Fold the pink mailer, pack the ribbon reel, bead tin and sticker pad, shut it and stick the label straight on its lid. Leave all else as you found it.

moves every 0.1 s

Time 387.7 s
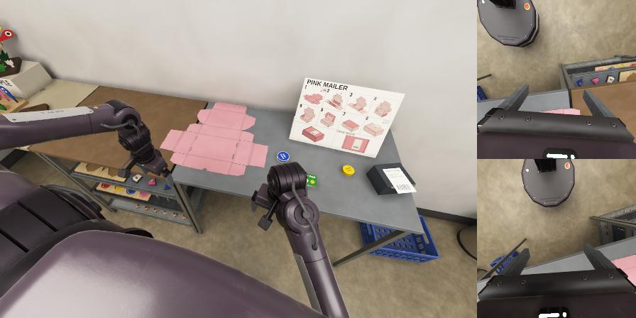C552 R529648308500600500411500546110e552624225 L429659350500600500411500546110e390553299 E527552

R500499498 L500499498
L501499498
L504501498501501499500
R501500499 L508503499502503498500
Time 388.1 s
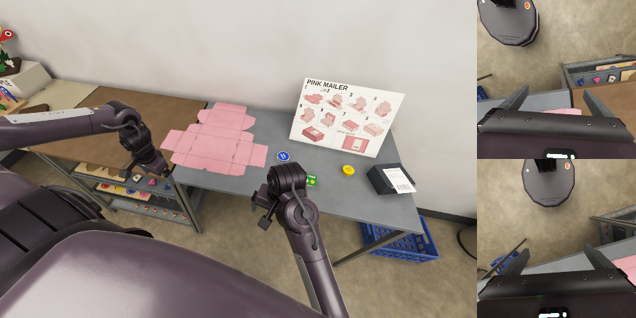C552 R529647307500600500411500546110e552624225 L430660350501600500412501547110e390554298 E527552

L513507500503504497500
L520510501505505496500
L526512501506507495500
L531512502507508495500e501530493
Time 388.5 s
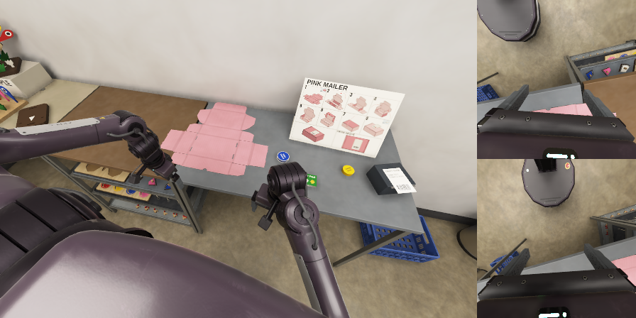C552 R529648308500600500411500546110e552624226 L439665352508599507416503555110e390560297 E527552

L535512503509508494500e502535490
L539512504510508494500e504537489
L541511504511507494500e506537488
L544508505512506494500e508539485
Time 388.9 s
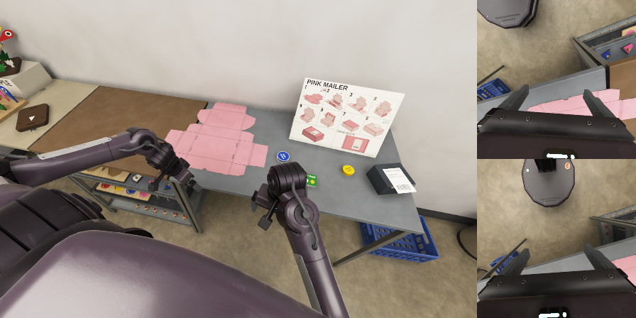C552 R529648308500600500411500546110e552624226 L457671354518596521423501564110e391576293 E527552

L544506504512505494500e511541482
L543502504512503495500e514541480
L539499504512501497500e517540478
L536496504512499498500e520540476
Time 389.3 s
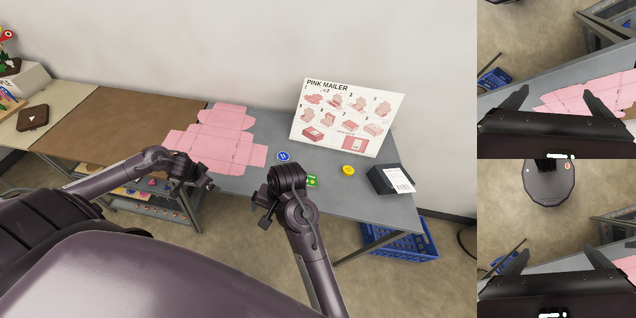C552 R529648308500600500411500546110e552624226 L473672356525590534426495567110e397593284 E527552

L531495502510497499500e523538474
L526494499507496500500e526536473
L521494497505495501500e529533472
L516495495503493502500e531530471
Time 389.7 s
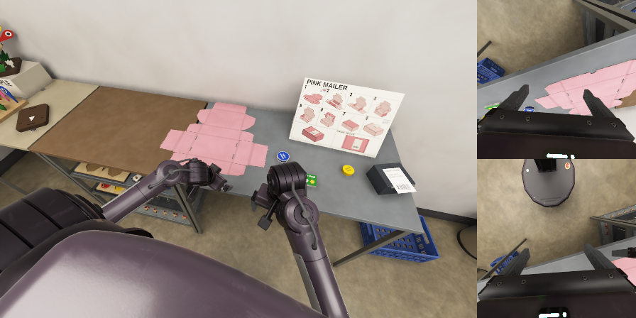C552 R529648308500600500411500546110e551624226 L484670356523586546422488562110e408609272 E527552

L512495491500493503500e533526471
L508497487497493503500e534522472
L506498485495493503500e534518473
L504499482493493502500e533515475
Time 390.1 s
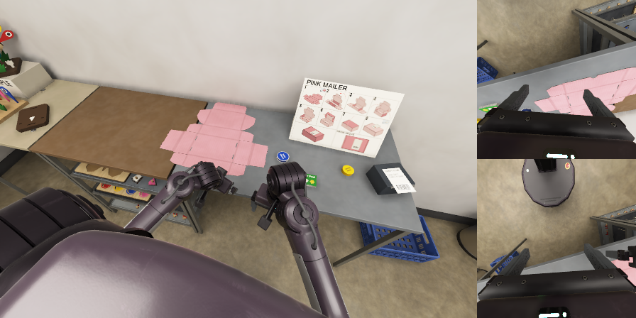C552 R529648308500600500411500546110e551624226 L488669351513589543416487552110e423619259 E527552

L503500479492494502500e531512477
L503501478491495502500e530509478
L503501478491496501500e529506481
L503500478491497500500
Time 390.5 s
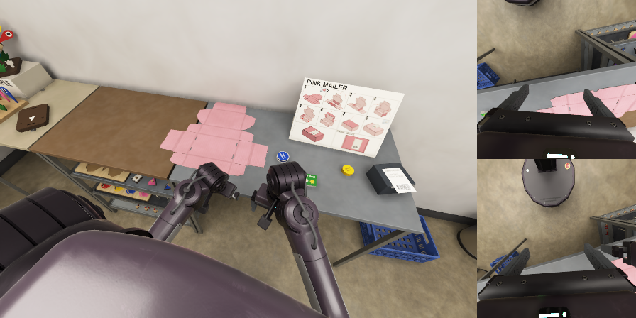C552 R528648308500600500411500546110e551624226 L489669342509595531412493548110e436623249 E527552

L503500479491498500500
L503500482492498500500
L503500485493498499500
L503499488495499499500
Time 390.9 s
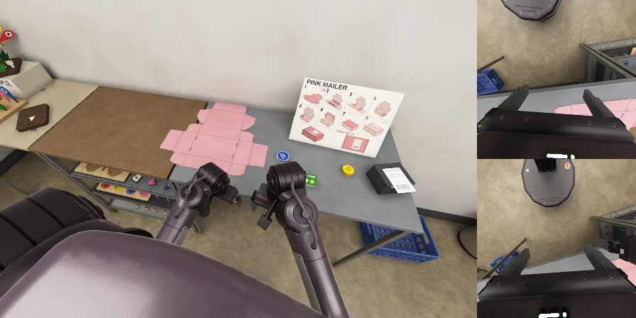C552 R528647308500600500411500546110e551624226 L490669335510597520411499546110e445624243 E527552

L502499492497500500500
hold
L500500498
hold
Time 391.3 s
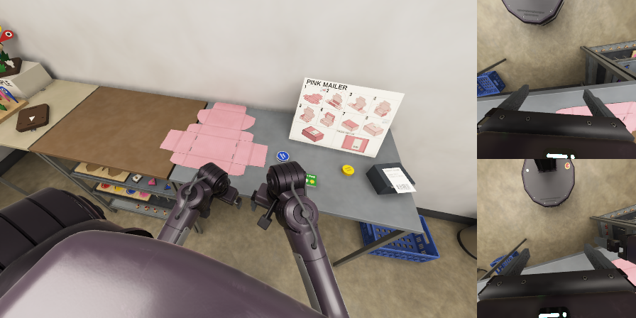C552 R528647308500600500411500546110e551624226 L490669334509598518411500546110e447624242 E527552

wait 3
L501499498
L501498498
hold
L500499498
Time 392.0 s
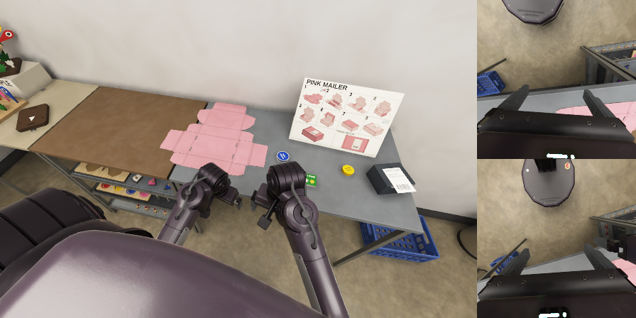C552 R528647308500600500411500546110e551624226 L491669333509598518411500546110e447624242 E527552

hold
hold
hold
B503504502
B508512505
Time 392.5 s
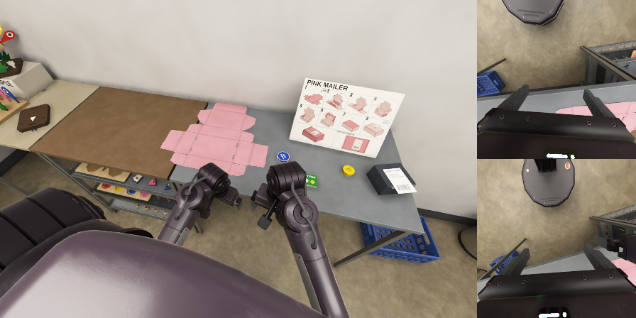C552 R528647308500600500411500546110e551624227 L490669334509598519411499546110e446624243 E527552

B514521509
B520529513
B525537516
B529543518
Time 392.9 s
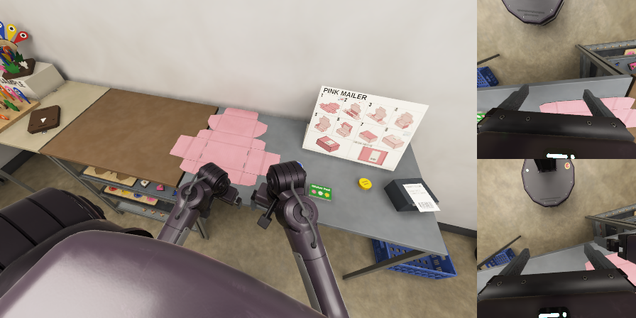C552 R528648309500600500411500546110e552624224 L490669334509598519411499546110e448624241 E527552

B531548520
B534552522
B536555524
B536555524
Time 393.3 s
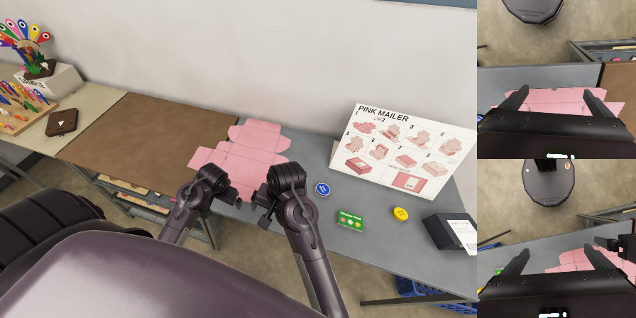C552 R528647308500600500411500546110e551624227 L490669333509598519411499546110e446624243 E527552

B536555524
B536555524
B534552523
B531548521
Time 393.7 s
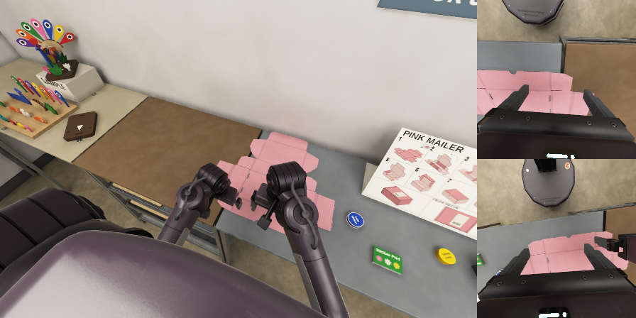C552 R528648308500600500411500546110e551624225 L491669333509598518411500546110e447623241 E527552

B528543518
B524536515
B520529513
B514521509
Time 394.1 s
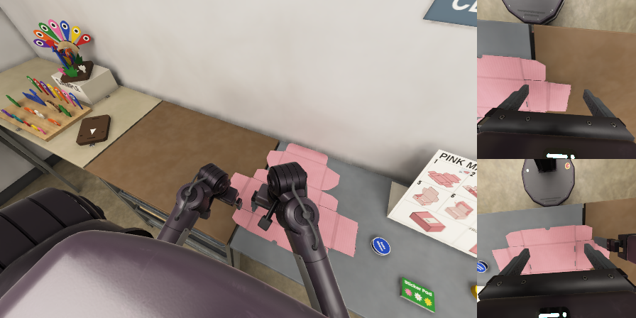C552 R529647307500600500411500546110e552624225 L491669332509598518411500546110e447623241 E527552

B509512505
hold
hold
hold
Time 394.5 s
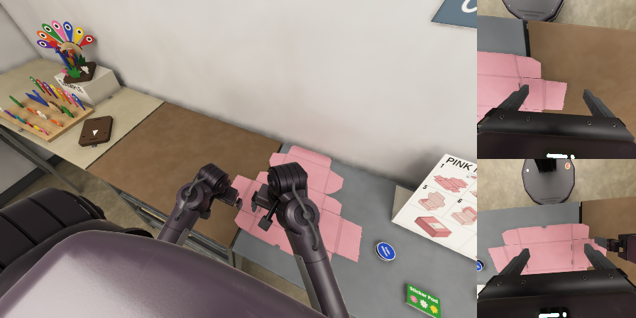C552 R529647307500600500411500546110e552624225 L491669332509598518411500546110e446623241 E527552

hold
hold
hold
hold
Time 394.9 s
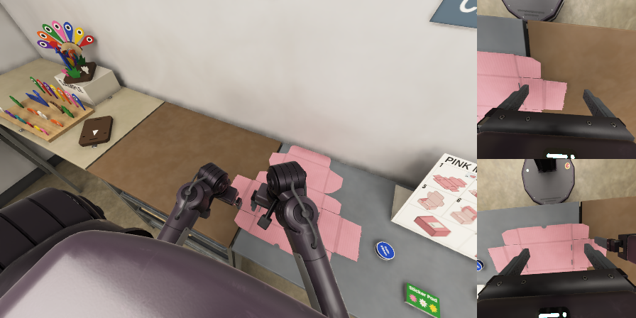C552 R528648308500600500411500546110e551624226 L491669333509598518411500546110e447624242 E527552

hold
hold
hold
E497500
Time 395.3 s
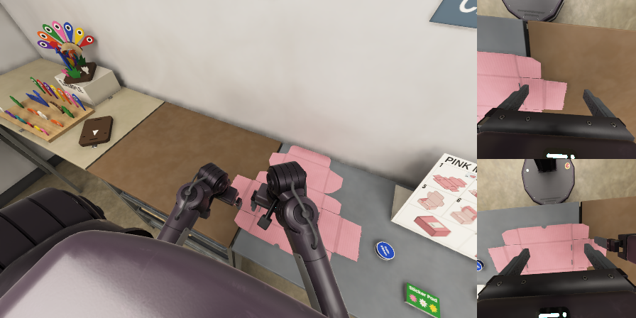C552 R528647308500600500411500545110e551624226 L490669333509598518411500546110e446624242 E527552

E479499
E449498
E417496
E394495
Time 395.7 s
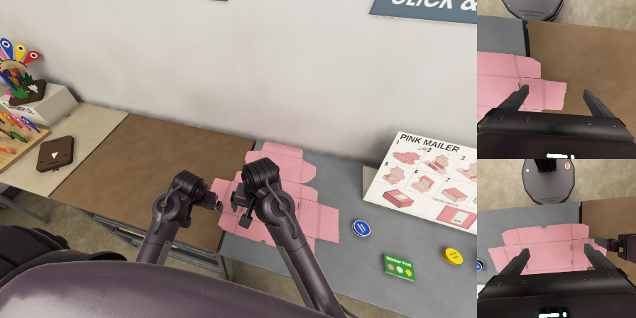C551 R510648312500600500403500524110e551625238 L467669328505598520403500524110e446624229 E513552

E388494
E400495
E430497
hold
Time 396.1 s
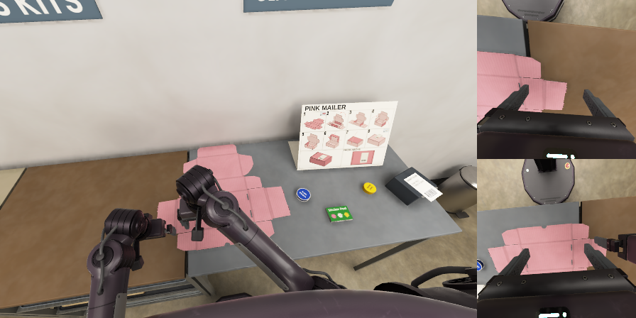C550 R480648309500600500401500486110e545625255 L434670307497598520401500486110e451624208 E492551

hold
hold
hold
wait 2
R504501500500500500460 L501500499500500500460
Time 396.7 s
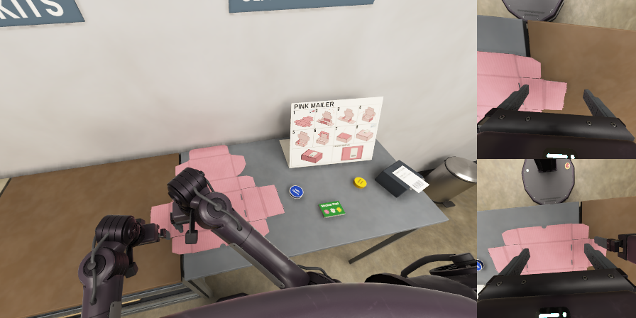C550 R476648307500600500402500481110e544625257 L430670304496598520402500481110e452624205 E488550

R521511505502500501460 L501504499500500500460
R539522510504500501460 L501508500500500500460
R547527512505500501500 L501510500
R548528513505500501460 L501510499500500500460
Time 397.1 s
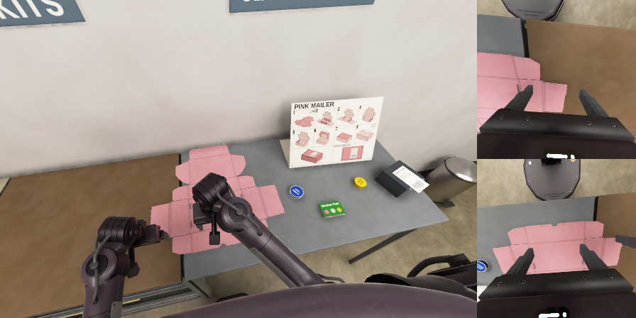C550 R489656311499600504402500481085e555627251 L430673304496598520402500481086e451624205 E488550

R547528513505500501460 L501511499500500500474
R546528513505500501460 L500511499
R546527513505500500460 L499511500
R547527513505500500460 L500511500
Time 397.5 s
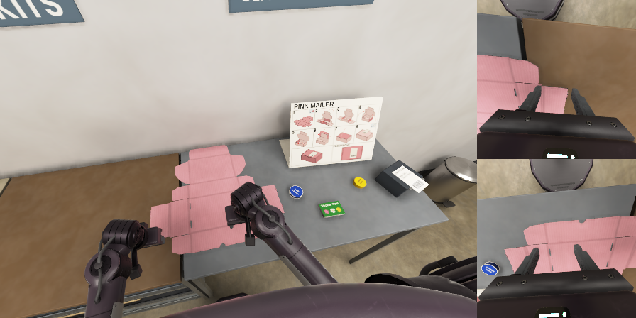C550 R509669317498599511402500481070e566626241 L430678304496598520402500481060e449624205 E488550

R547527513505500501500 L501511500
R546527512504500501460 L500510499
R545527512504501501460 L500510499
R540524511505501501472 L500509500
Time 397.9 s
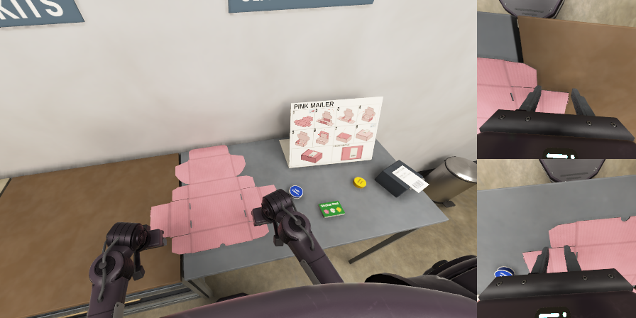C550 R529681323496598518402499481030e566624230 L430683304496598520402500481060e447624205 E488550

R525514506 L500506500
R508504502 L500501499501500500500
L500499499
R500499499
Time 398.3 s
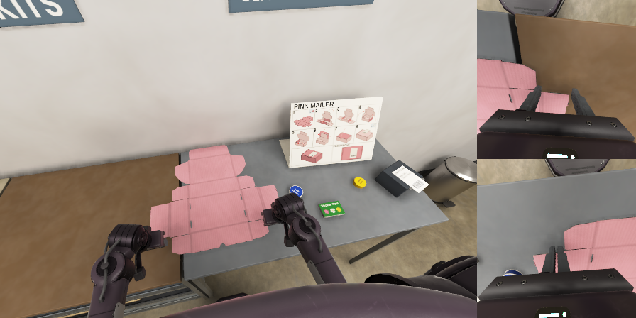C550 R536685325495598520402499481004e565624227 L430685304496598520402500481060e447624204 E488550

hold
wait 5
R500499498
L499500499
R500499499
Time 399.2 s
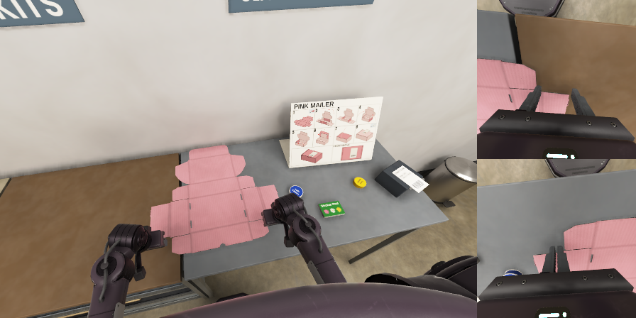C550 R536685325496598520402500481004e565624227 L429685304496598520402500481060e447624204 E488550

hold
hold
R499512500 L503512500
R498524501 L505523501
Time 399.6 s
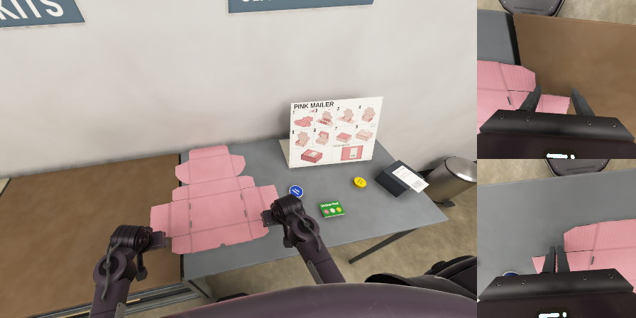C550 R535688325496598520402500481004e565624228 L430688305496598520402500481060e446624205 E488550

R498521501 L505521501
R497511500 L504511501
R497504498 L504504500
R496501498500499500500 L504500500
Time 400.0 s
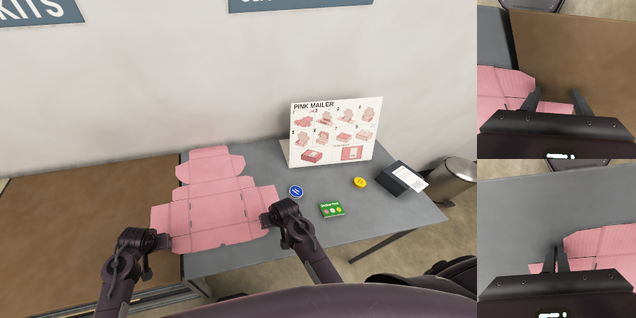C550 R534693326496598521402500481005e566624230 L431693305496598521402500481060e443624205 E488550

L505494500
R498501499500500500500 L505486501
L509477502
L515472502500500500500
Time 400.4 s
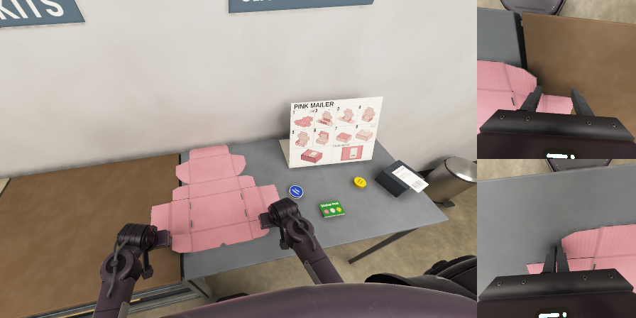C550 R534693326497598520402501481003e567624230 L434686306495598520402499481059e444624205 E488550

L521474503
L526480504
L534492507
L541506508
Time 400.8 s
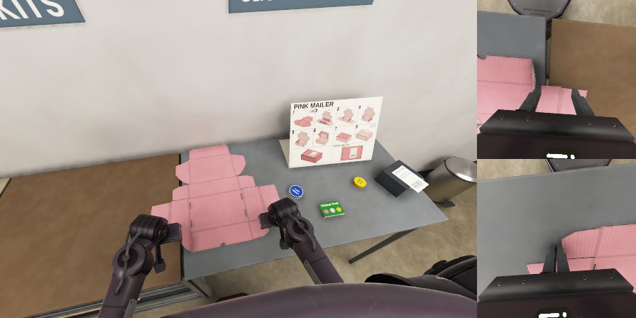C550 R534693326496598520402500481003e567624231 L446679308496598520402500481060e440624207 E488550

L541513508
L540516507
L530522505
L519525503
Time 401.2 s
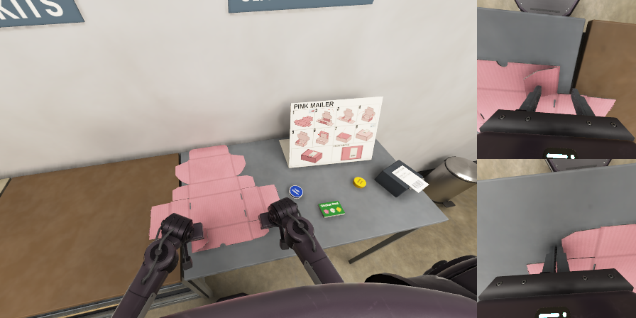C550 R534693325496598520402500481003e567624230 L460688311495598520402499481060e434625214 E488550

R498501499 L509516500
R496500499 L503504499
R496493498
R494485498
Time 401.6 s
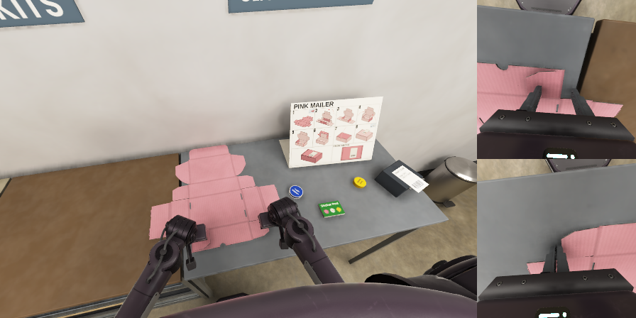C550 R534691325497598520402501481002e567624230 L461690311496598520402500480059e434625215 E488550

R489477497
R484473496
R478474494
R473480494
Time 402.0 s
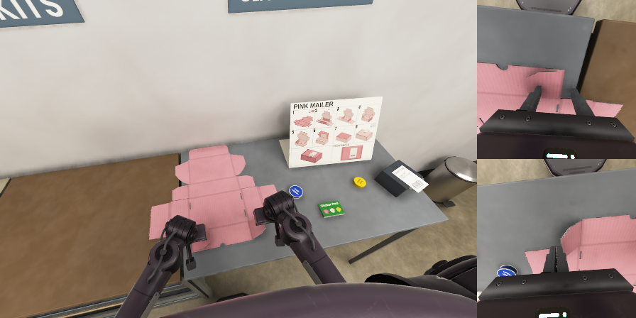C550 R528680324497598521402501481002e569624231 L461690311495598521402500480059e434625215 E488550

R466493492
R460506491 L501502499
R460512491
R461516491
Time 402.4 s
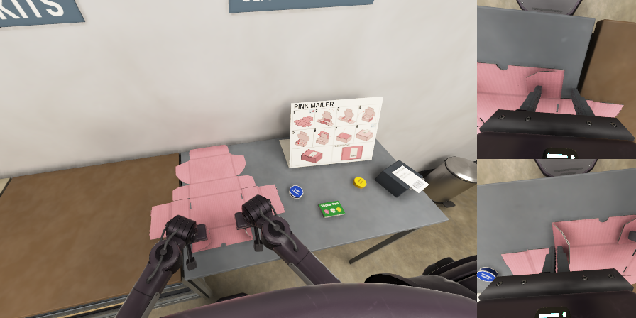C550 R511683321497598520402501481004e572625239 L462690311496598520402500481060e435625215 E488550

R470522493
R481524496
R491516497
R499502498 L499499498
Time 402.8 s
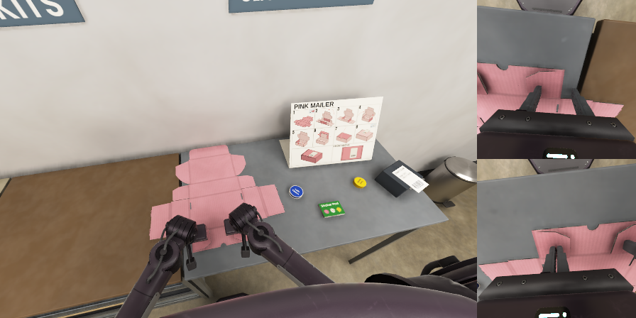C550 R504690320496598521402500481003e569626244 L462690311496598521402500481060e435625215 E488550

R506485500 L495485498
R513469501 L487469496
R525462504 L475462494
R535465508 L465464494
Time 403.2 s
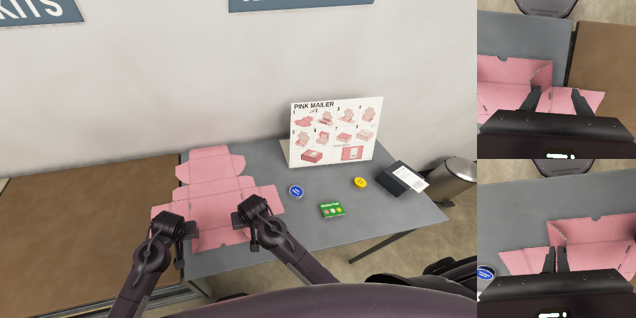C550 R512677321496598520402500481004e572625240 L454678309496598520402500481060e436625210 E488550

R533478519 L462478505
R525493533501500500500 L464493520501500500500
R515505546502500500500 L468505536502500501500
R508511553502500500500 L471511545
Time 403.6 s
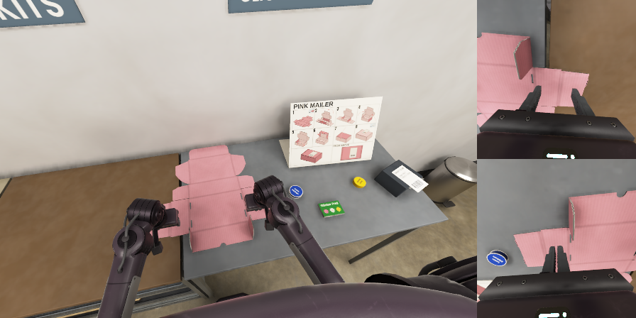C550 R521675334495597522402500480004e564626242 L440675319496597522402500481060e443626217 E488550

R506512554502500500500 L472512548502499501500
R506511553503500500500 L474512547
R507511552503500500500 L474511544503500501500
R507511552503500501500 L474511544
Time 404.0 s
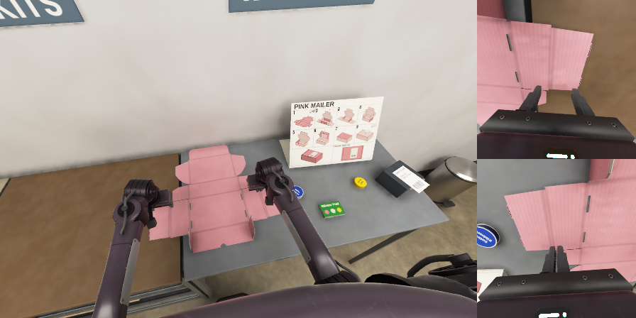C550 R525681360495597525402500480004e556626258 L427681341495597525402500481060e441626235 E488550

R506510549 L475511543503500501500
R505509543502500500500 L478509538
R504505526 L486505522
R502501508
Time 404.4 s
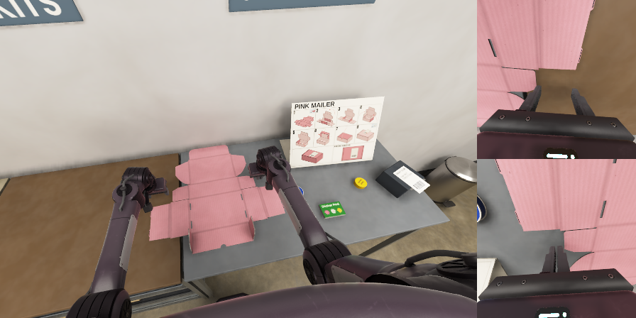C550 R526685375495596526402500480004e553622272 L420685354495596526402500481060e437621249 E488550

L500498497
L501498497501500500500
hold
hold
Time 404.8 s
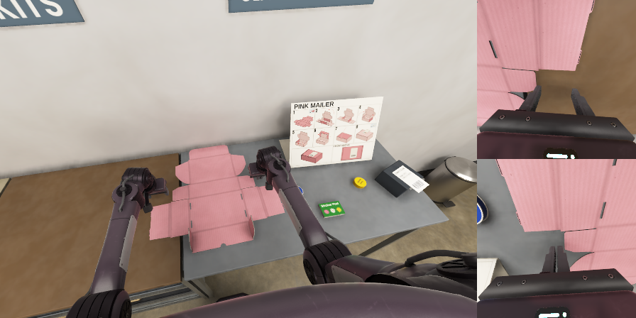C550 R526685375495596527402500480004e552622273 L420685355495596527402500481060e437622251 E488550

hold
hold
R500510499 L502510498
R499521499 L505521498
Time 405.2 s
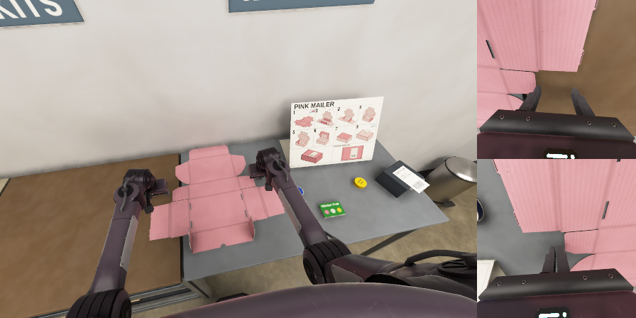C550 R526688375495596527402500480004e552621274 L421688354495596527402500481060e437621250 E488550

R498519499 L505519499
R497511499 L503511500
R496504499 L504504500
R496501498 L505500499
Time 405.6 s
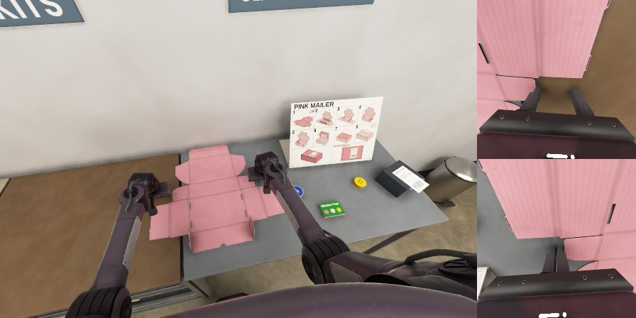C550 R525692376495596527402500481003e552621275 L422692355494596527402500480060e437621252 E488550

L505494500500500500500
L505486500
L508477501
L514473502
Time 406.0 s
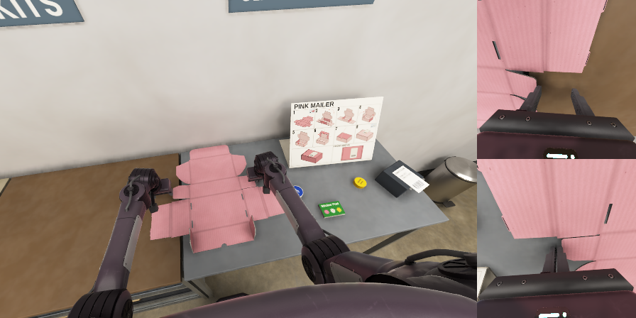C550 R525692376495596527402501481003e552621275 L424685355494596527402499480059e438621251 E488550

L520474503
L525480504
L534492506
L542505508
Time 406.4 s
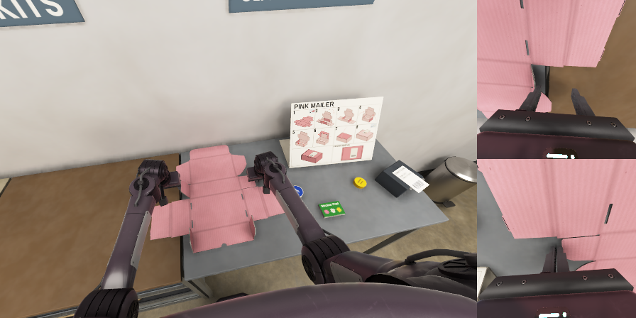C550 R525692376495596527402501481003e552621276 L434679358494596527402500480060e440621252 E488550

L542512508
L540516507
L530523505
L518525503
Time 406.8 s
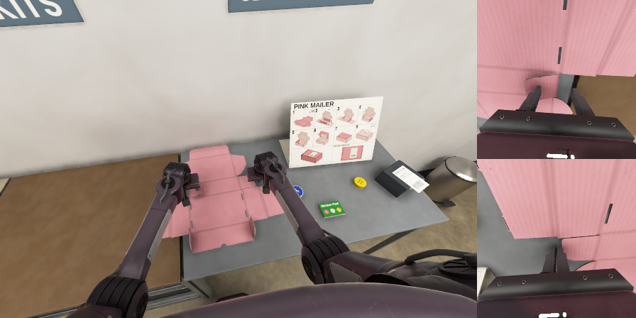C550 R524692376495596527402500481003e551621275 L451688361494596527402499480060e444620256 E488550

R497501498 L508516501
R496499498
R495493498
R494485498
